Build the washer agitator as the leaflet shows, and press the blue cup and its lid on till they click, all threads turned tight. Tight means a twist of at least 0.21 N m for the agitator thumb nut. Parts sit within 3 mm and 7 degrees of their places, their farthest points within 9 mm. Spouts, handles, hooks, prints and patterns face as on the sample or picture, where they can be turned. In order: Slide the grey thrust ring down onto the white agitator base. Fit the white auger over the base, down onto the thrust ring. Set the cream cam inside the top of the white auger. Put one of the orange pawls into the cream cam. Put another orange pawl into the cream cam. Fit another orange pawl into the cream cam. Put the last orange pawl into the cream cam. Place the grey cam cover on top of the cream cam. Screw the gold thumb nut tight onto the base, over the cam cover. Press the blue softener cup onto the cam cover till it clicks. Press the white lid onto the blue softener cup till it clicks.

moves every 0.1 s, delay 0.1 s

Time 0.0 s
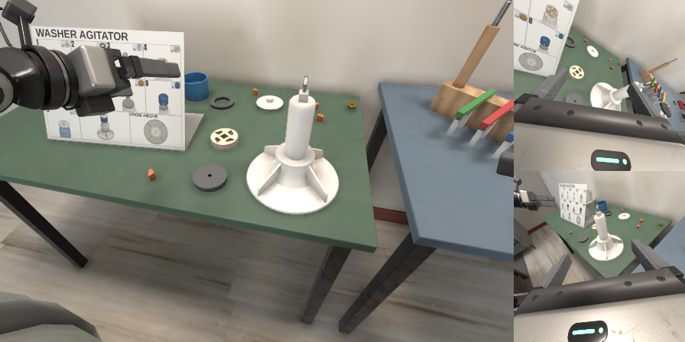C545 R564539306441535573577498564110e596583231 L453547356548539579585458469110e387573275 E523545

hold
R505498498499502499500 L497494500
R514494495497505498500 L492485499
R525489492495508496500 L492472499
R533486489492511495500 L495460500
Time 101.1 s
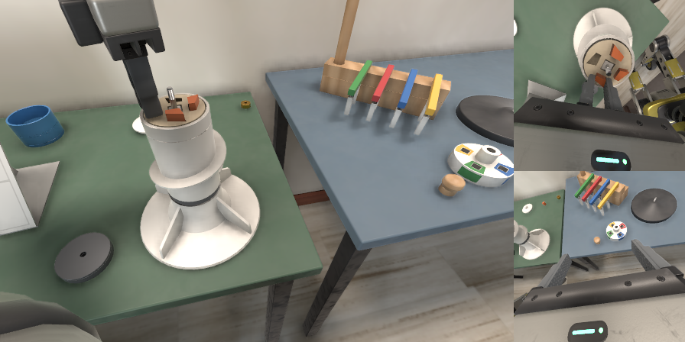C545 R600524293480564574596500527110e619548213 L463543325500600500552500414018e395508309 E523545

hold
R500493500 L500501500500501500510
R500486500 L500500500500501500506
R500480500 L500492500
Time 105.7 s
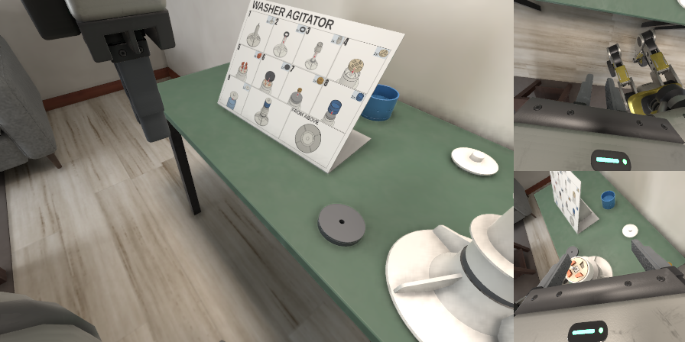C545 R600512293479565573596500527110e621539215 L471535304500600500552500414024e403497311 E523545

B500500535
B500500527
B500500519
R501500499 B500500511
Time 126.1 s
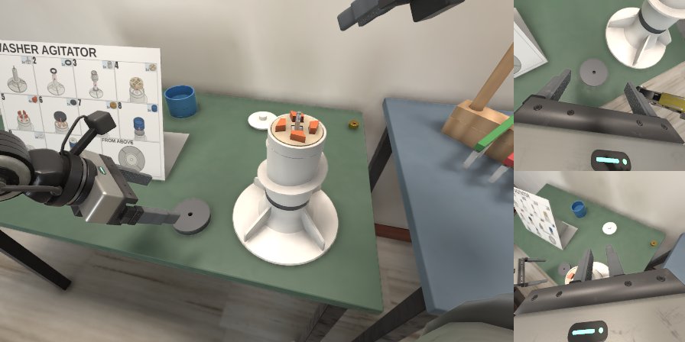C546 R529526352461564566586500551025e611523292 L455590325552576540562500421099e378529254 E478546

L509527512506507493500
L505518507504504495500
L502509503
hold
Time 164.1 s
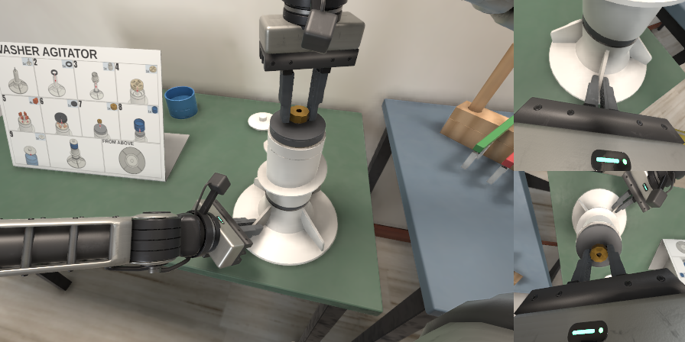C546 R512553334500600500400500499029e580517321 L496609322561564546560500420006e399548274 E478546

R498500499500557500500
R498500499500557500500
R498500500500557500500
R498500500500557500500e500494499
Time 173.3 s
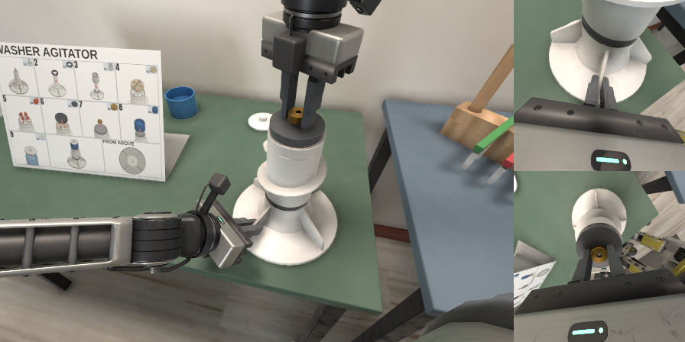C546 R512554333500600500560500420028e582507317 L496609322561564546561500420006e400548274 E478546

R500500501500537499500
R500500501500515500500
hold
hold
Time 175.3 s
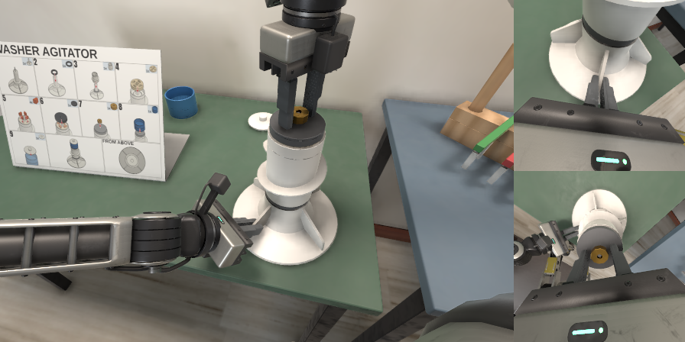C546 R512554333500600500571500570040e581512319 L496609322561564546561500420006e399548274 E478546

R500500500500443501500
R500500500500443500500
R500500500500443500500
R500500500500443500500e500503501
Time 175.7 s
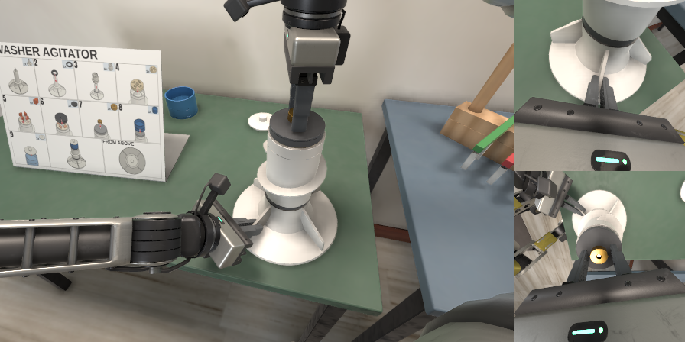C546 R512554334500600500492500600040e581514320 L496610322561564546561500420006e399548274 E478546

R500500500500443500500
R500500500500443500500
R500500500500443500500
R500500500500443500500e500504501
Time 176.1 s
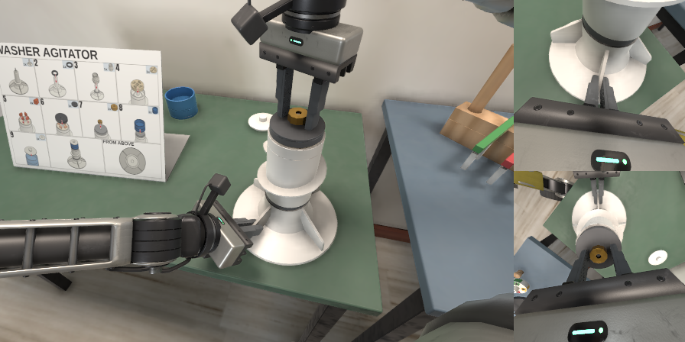C546 R512554334500600500419500558040e580517321 L496610322561564546561500420006e400548274 E478546

R500500500500443500500
R500500500500443500500
R500500500500443500500e499504501
R500500499500443500500
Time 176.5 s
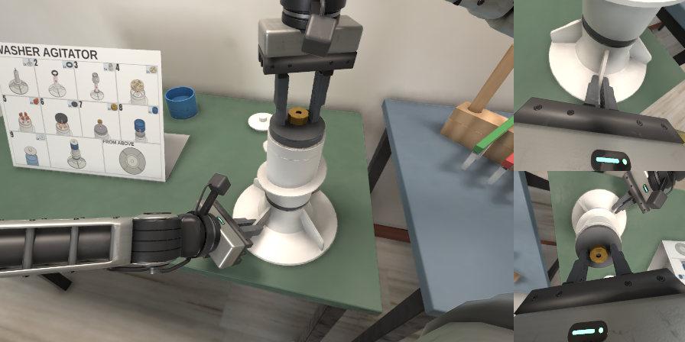C546 R512554334500600500403500476040e580519321 L496610322561564546561500420006e400548274 E478546

R500500499500444500500
R500500500500462500500
R501500500500485500500
R500500500
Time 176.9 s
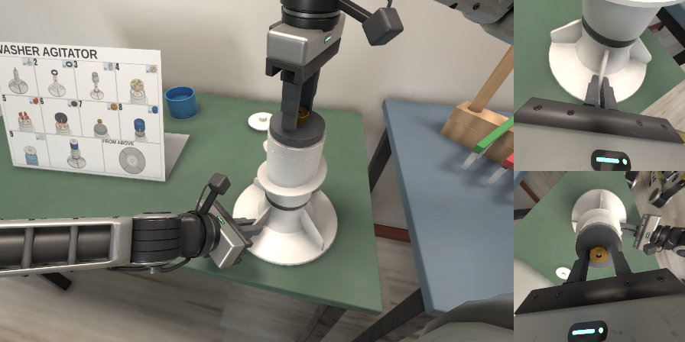C546 R512554333500600500446500416040e580520322 L496609322561564546561500420006e399548274 E478546

R500500500
R500500500500501500484
hold
R500500500500500500500
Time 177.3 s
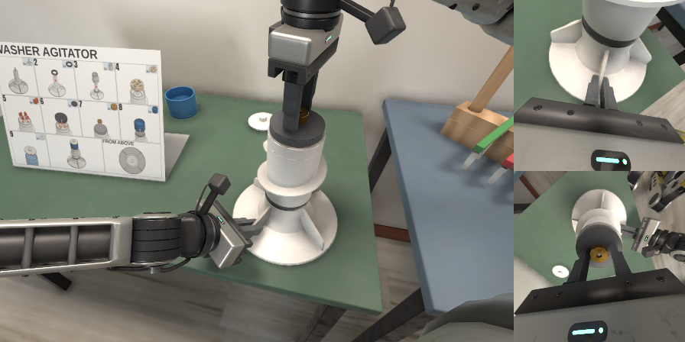C546 R512554334500600500448500415029e580520322 L496609322561564546561500420006e399548274 E478546

hold
R500500500500501500500
R500500500500519500500e500495499
R500500500500543500500
R500500500500555500500
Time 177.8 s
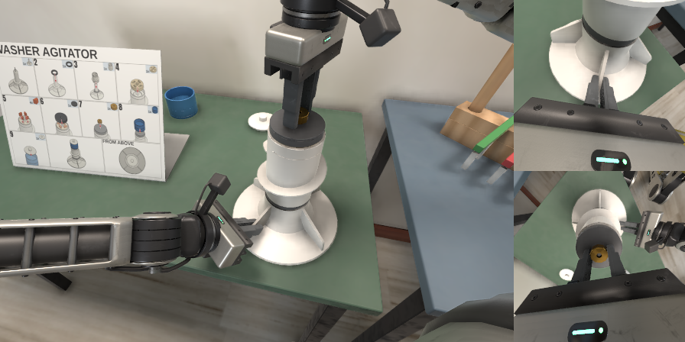C546 R512554334500600500431500427028e580520322 L496609322561564546561500420006e399548274 E478546

R500500500500556500500
R500500500500557500500e501493498
R500500500500557500500
R499500500500557500500
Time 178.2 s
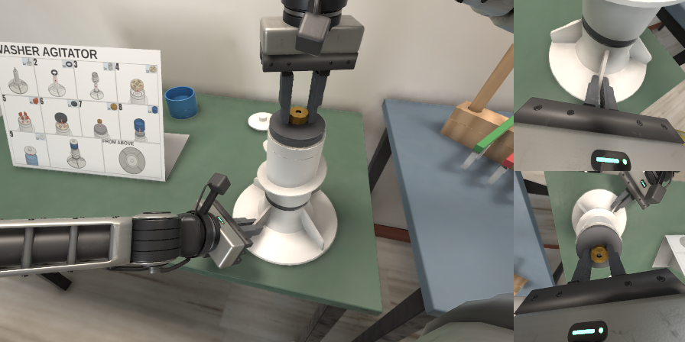C546 R512554334500600500400500505028e580518321 L496609322561564546561500420006e399548274 E478546

R499500500500557500500
R499500500500557500500e500494499
R499500500500557500500
R498500500500557500500
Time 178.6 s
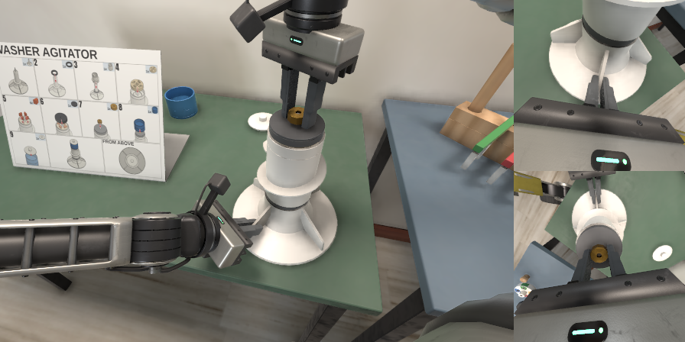C546 R512554334500600500439500580028e581516320 L496610322561564547561500420006e399548274 E478546

R498500500500557500500
R498500500500557500500e500492498
R498500501500557500500
R499500501500557500500
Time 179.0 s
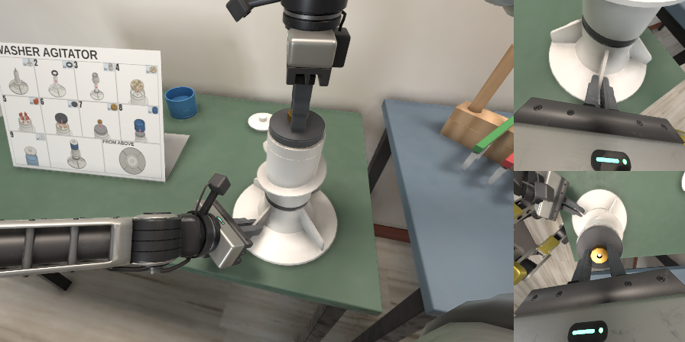C546 R512554333500600500522500598028e581514320 L496610322561564546561500420006e399548274 E478546

R499500501500557500500
R499500501500557500500
R499500501500557500500e500493498
R499500501500557500500
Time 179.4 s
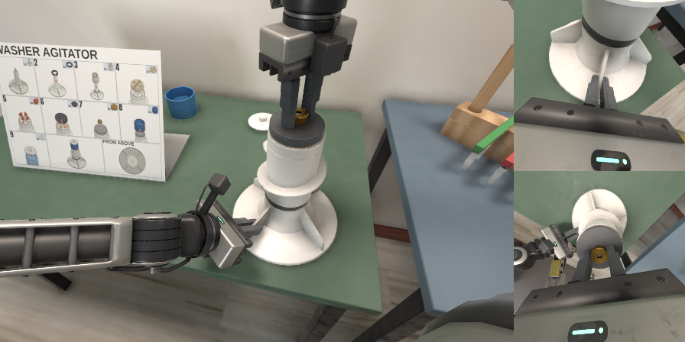C546 R512554333500600500588500547028e581512319 L496610322561564547561500420006e399548274 E478546

R499500501500557500500
R499500501500557500500
R499500501500557500500e500491497
R499500501500557500500
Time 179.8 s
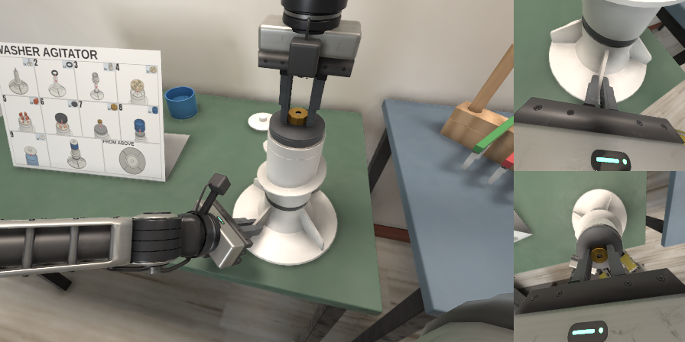C546 R512554333500600500593500463028e582510318 L496610322561564547561500420006e399548274 E478546

R499500501500557500500
R499500501500557500500
R499500501500556500500
R499500501500538500500
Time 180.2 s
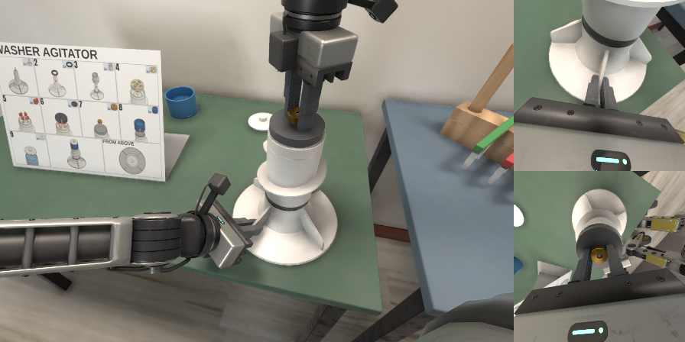C546 R512554333500600500532500405028e582507317 L496609322561564547561500420006e399548274 E478546

R499500501500515500500
hold
hold
R500500500500500500500
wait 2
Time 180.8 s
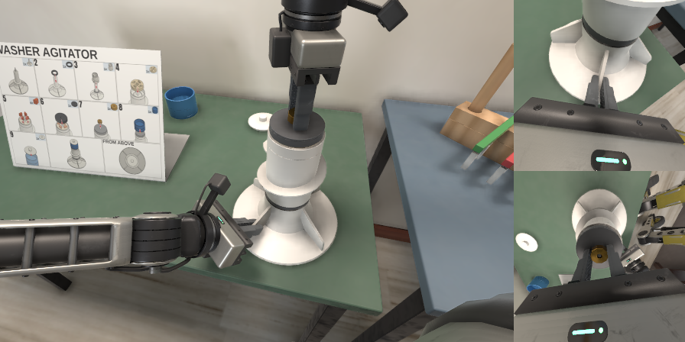C546 R512554333500600500508500400028e582506317 L496609322561564546561500420006e400548274 E478546

hold
R500500500500499500512
hold
R500500500500500500500
hold
R500500500500494500500
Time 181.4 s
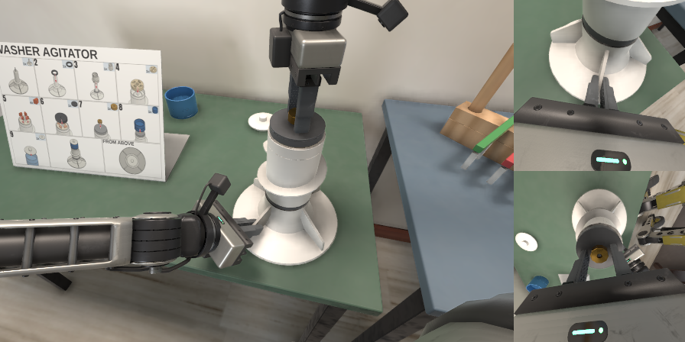C546 R512554333500600500508500400040e582506317 L496609322561564546561500420006e400548274 E478546

R500500500500473500500
R499500501500453500500
R499500501500445500500
R500500500500443500500e499504502
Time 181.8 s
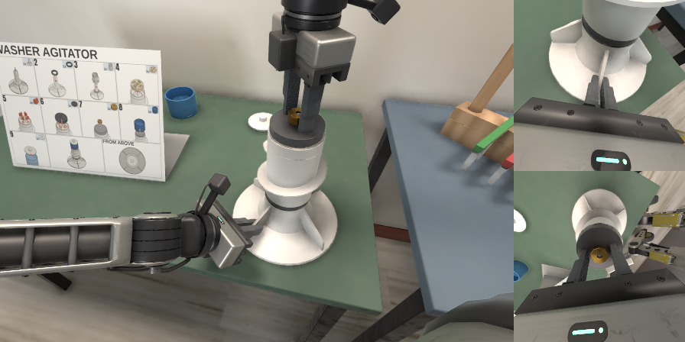C546 R512554334500600500545500411040e582507317 L496609322561564546561500420006e399548274 E478546

R501500499500443500500
R500500499500443500500
R500500500500443500500
R500500500500443500500e500504501
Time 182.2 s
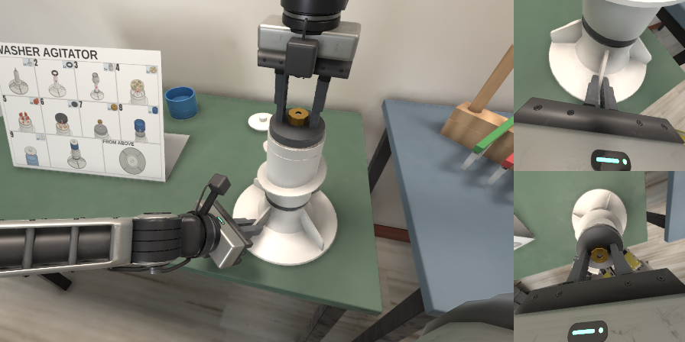C546 R512554333500600500597500477040e581510319 L496610322561564546561500420006e400548274 E478546

R500500500500443500500
R500500500500443500500
R500500500500443501500
R500500500500443501500e500504501
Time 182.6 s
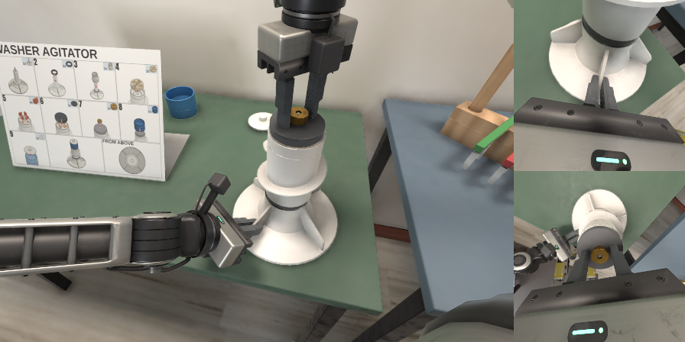C546 R512554334500600500581500559040e581512319 L496609322561564546561500420006e399548274 E478546

R500500500500443500500
R500500500500443500500
R500501500500443500500
R500500500500443500500e500503501
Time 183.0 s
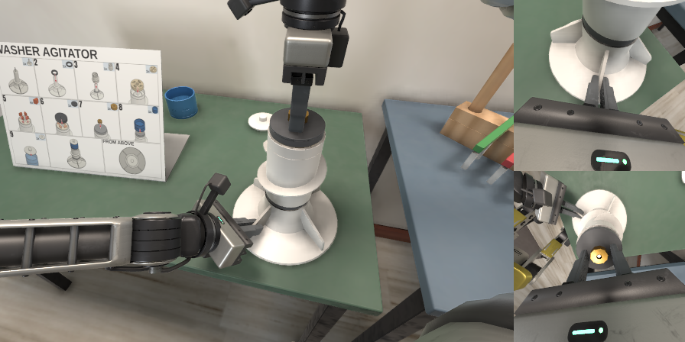C546 R512554334500600500507500600040e581515320 L496609322561564546561500420006e400548274 E478546

R500500499500443500500
R500500500500443500500
R500500500500443500500
R500500500500443501500e500502500
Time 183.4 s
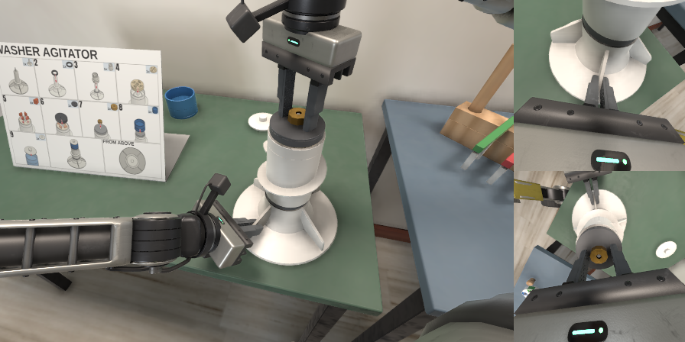C546 R512555334500600500428500570040e580517321 L496610322561564546561500420006e400548274 E478546

R500500500500442500500
R500500500500443500500
R500500500500443500500
R501500500500443500500
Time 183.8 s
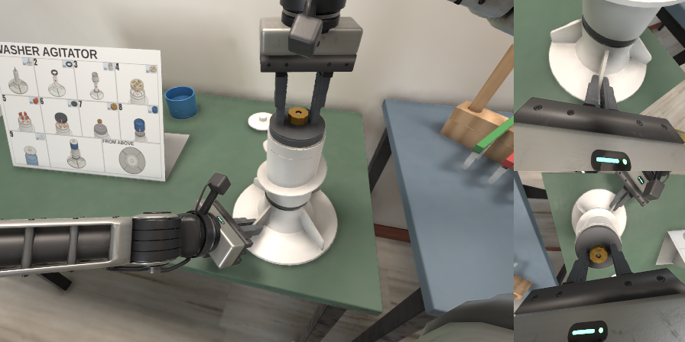C546 R512554334500600500401500490040e580518321 L496609322561564546561500420006e399548274 E478546

R500500500500443500500e499503501
R500500500500448500500
R500500500500469500500
hold
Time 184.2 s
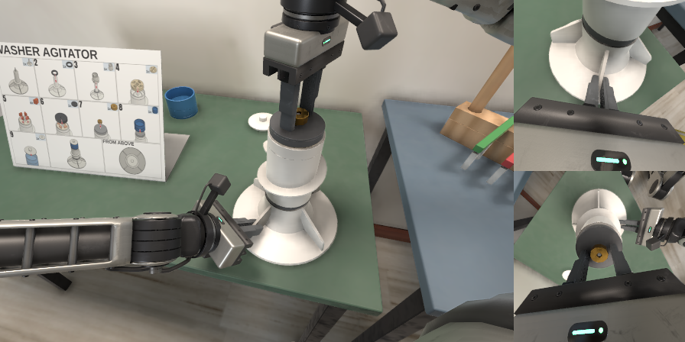C546 R512554334500600500441500419040e580521322 L496610322561564546561500420006e400548274 E478546

hold
R500500499500500500484
hold
hold
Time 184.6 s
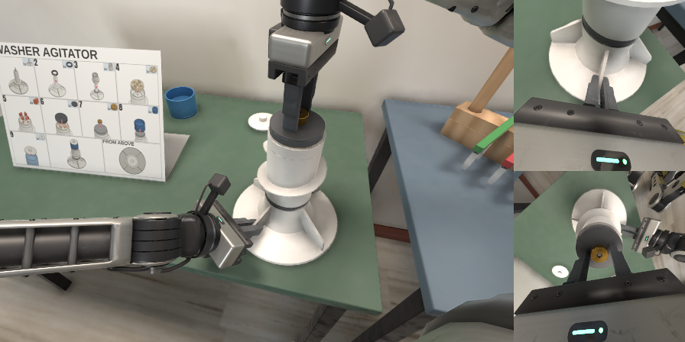C546 R512555334500600500449500414029e580521322 L496610322561564546561500420006e400548274 E478546

hold
R500500500500501500500
R500500500500516500500
R500500500500538500500
R500500500500552500500e501492498
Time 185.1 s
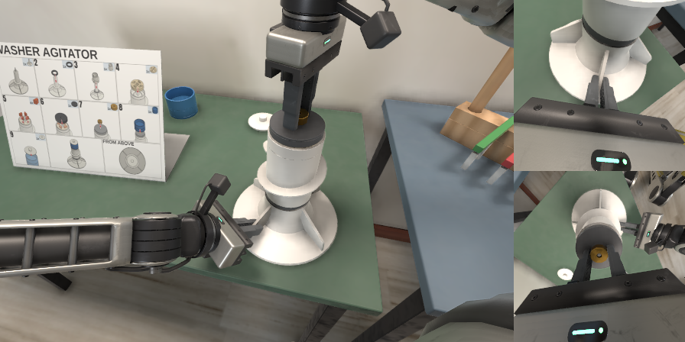C546 R512555334500600500434500425029e580521322 L496610322561564546561500420006e399548274 E478546

R500500500500556500500
R500500500500557500500
R500500500500557500500
R499500499500557500500
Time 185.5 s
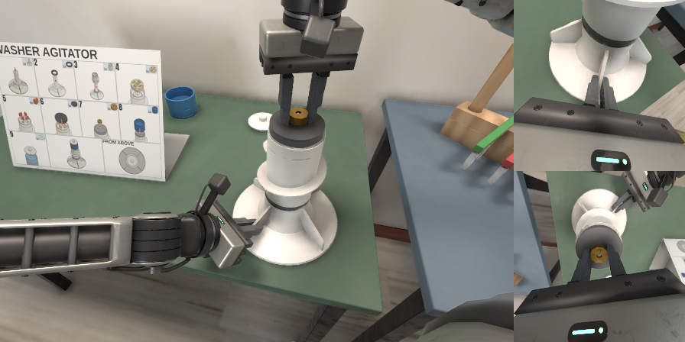C546 R512554334500600500400500500029e580518321 L496609322561564546561500420006e399548274 E478546

R499500499500558500500e500495499
R499500499500557500500
R499500500500557500500
R498500500500557500500e499493499
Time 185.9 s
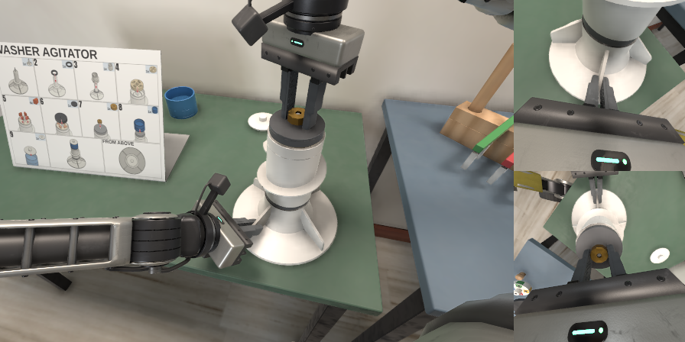C546 R512555334500600500436500577029e581517320 L496609322561564546561500420006e399548274 E478546

R498500500500557500500
R498500500500557500500
R498500501500557500500
R499500501500558500500e501493498
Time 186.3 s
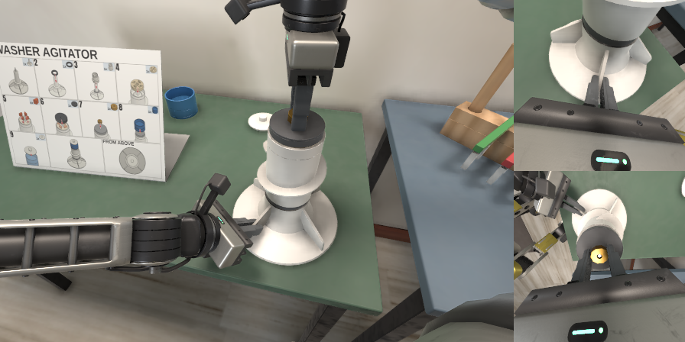C546 R512555333500600500517500599028e581515320 L496610322561564546561500420006e400548274 E478546

R499500501500558500500
R499500501500557500500
R499500500501558500500
R499500500501558500500
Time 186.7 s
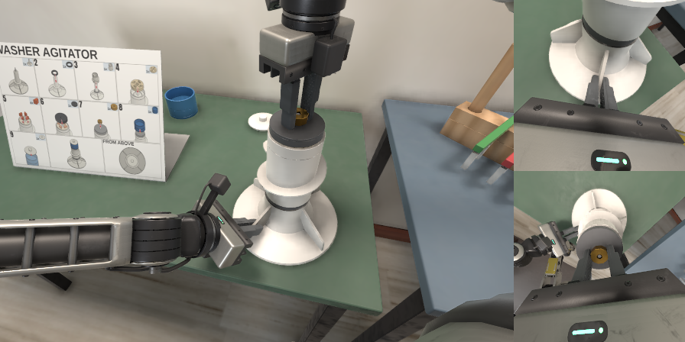C546 R512555334500600500586500552028e581512319 L496610322561564546561500420006e399548274 E478546

R499500500500558500500e502492497
R499500500500549501500
R500500500500481500500 L500500500500500500500
hold
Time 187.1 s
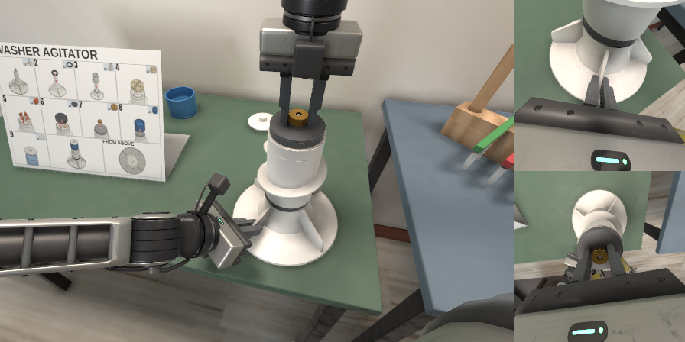C546 R512555333500600500599500489029e582510318 L496610322561564546560500420006e399548274 E478546

hold
hold
hold
R500500500500509500500
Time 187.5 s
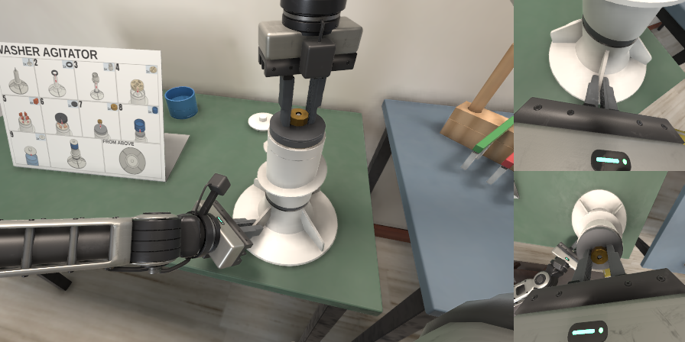C546 R512555334500600500599500517028e581511319 L496610322561564546560500420006e399548274 E478546

R500500500500520500500
R500500500500527500500
R499500500500526500500
R499500500500517500500
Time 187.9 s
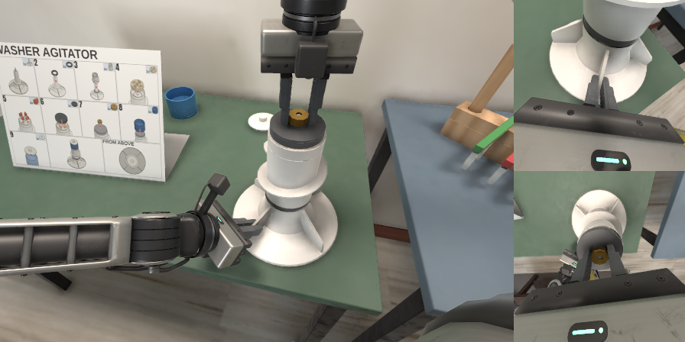C546 R512555333501600500600499491029e581511319 L496610322561564546560500420006e399548274 E478546

R499500500500508500500
hold
hold
R500500500500500500500
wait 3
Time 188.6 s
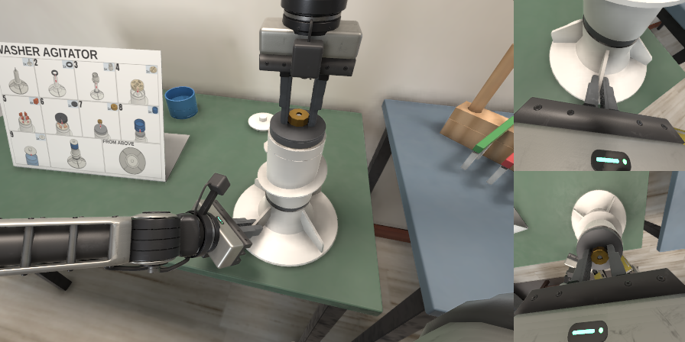C546 R512555333501600500598499481029e581511319 L496610322561564546560500420006e399547275 E478546

R500500500500500500514 L500500500500499500524
hold
hold
hold
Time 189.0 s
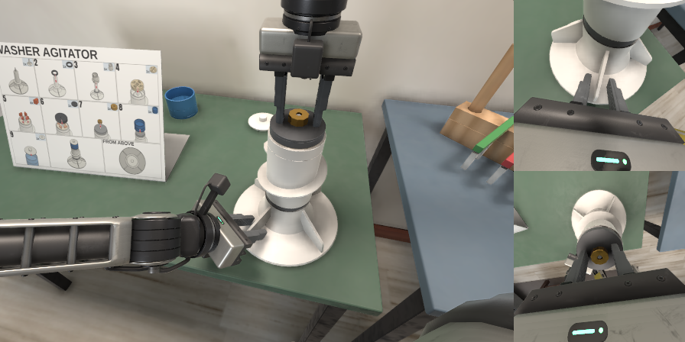C546 R512555333501600500598499481043e581511319 L496609322561564546560500420030e399548274 E478546

R499498500 L498497499
R499491500500502500500 L494491495
R499485500 L490485492
R500482500 L488481491
R500482500 L490478489
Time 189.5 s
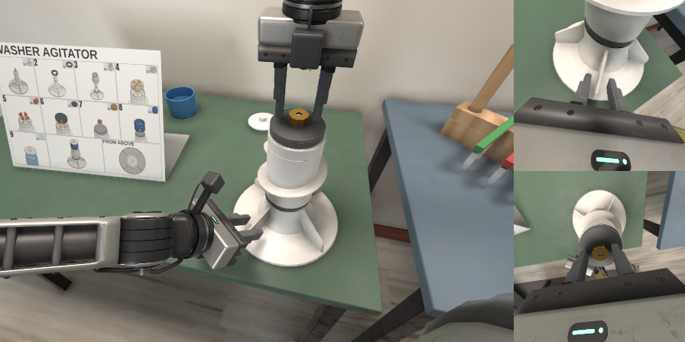C546 R512551333501600500598499480043e581509319 L494606320561564546560500420030e396545273 E478546

R500484500 L495473484e488479494
R500489500 L501466479
L507459474
R500499500 L511456472e498476501
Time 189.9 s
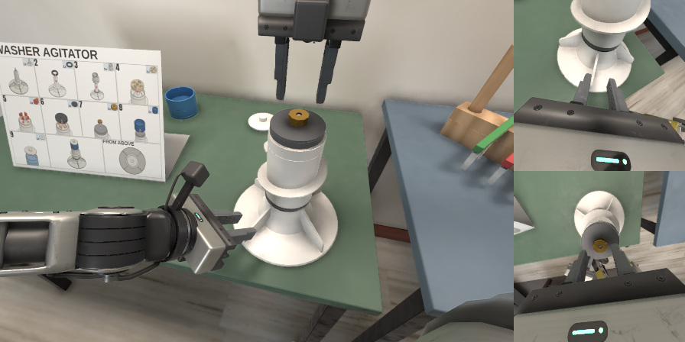C546 R512545333501600499598499480043e580507318 L491594313561564546561500420030e391537270 E478546

Re500500500 L513460475e504475505
L514467480e507480507
L511476485e507485506
L508485490
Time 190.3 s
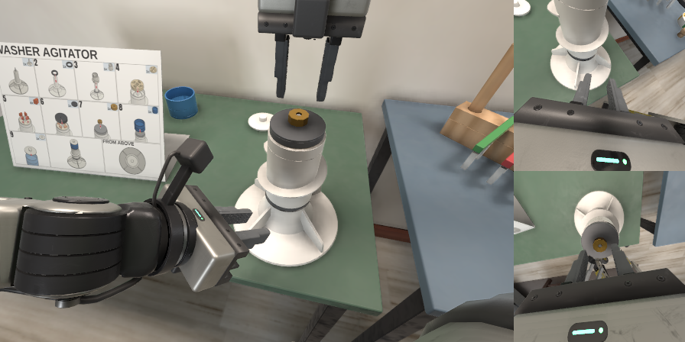C546 R512544333501600500598499480043e580506318 L496576302561564547561500420030e392527271 E478546

L504493496
hold
hold
B500500499
B500500494
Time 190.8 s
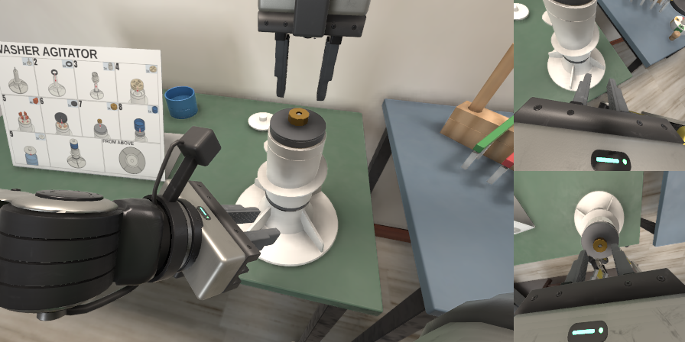C546 R512544333501600500598499480043e580506318 L498572299561564546560500420030e394524273 E478546

B500500486
B500500477
R501500500 B500500469
B500500462
